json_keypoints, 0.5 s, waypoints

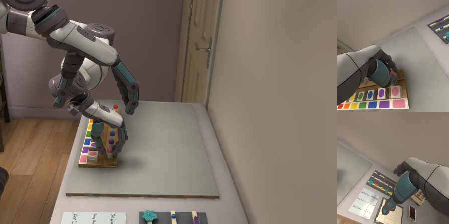R 617 -560 388, 0 0 -100, 100 0 0, 119, tips 21 -14 152, 30 130 154, 6 130 155. L 625 -229 66, 2 -2 -100, -97 -26 -1, 16, tips 20 -40 153, 34 -76 155, 8 -77 154. Base. Camera 691 -1272 722, 10 89 -44, 99 -7 8
{"right": {"points": [616.2, -559.8, 508.5, 547.1, -559.9, 388.3, 686.1, -559.6, 388.7], "thumb": [21.3, -13.6, 151.9], "index": [29.9, 129.6, 153.6], "middle": [5.7, 130.3, 154.5]}, "left": {"points": [623.5, -227.3, 185.5, 607.8, -233.9, 65.3, 642.8, -224.4, 65.7], "thumb": [20.4, -39.8, 152.9], "index": [34.4, -76.0, 154.7], "middle": [8.4, -76.9, 154.4]}, "base": [0.0, 0.0, 0.000]}

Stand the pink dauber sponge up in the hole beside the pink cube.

{"right": {"points": [615.9, -559.7, 508.7, 546.8, -559.9, 388.5, 685.8, -559.6, 389.0], "thumb": [21.2, -13.5, 151.9]}, "left": {"points": [589.1, -228.6, 265.9, 554.3, -240.3, 145.5, 627.5, -220.5, 146.3], "thumb": [21.3, -19.4, 152.9], "index": [33.6, -96.7, 154.5], "middle": [8.9, -97.6, 154.2]}}
